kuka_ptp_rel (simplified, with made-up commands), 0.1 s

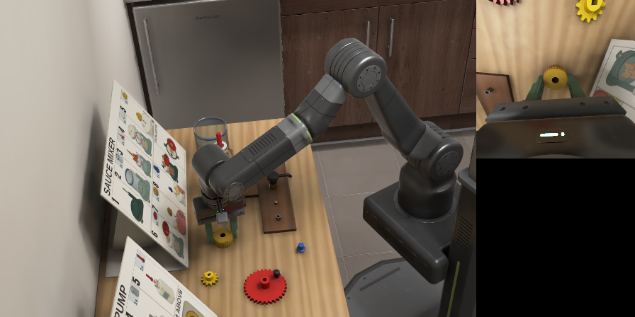R joints -89 42 67 0 71 -76, 138 574 19, 0 -1 -100, 27 96 -1, 46. Torso joints 334. Base. Camera -933 1049 1278, 67 -34 -66, -50 -86 -7

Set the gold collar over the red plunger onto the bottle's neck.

PTP_REL {A1 -0.02, A2 -0.68, A3 -0.87, A4 -0.03, A5 1.57, A6 -2.22}
GRIP(35.8)
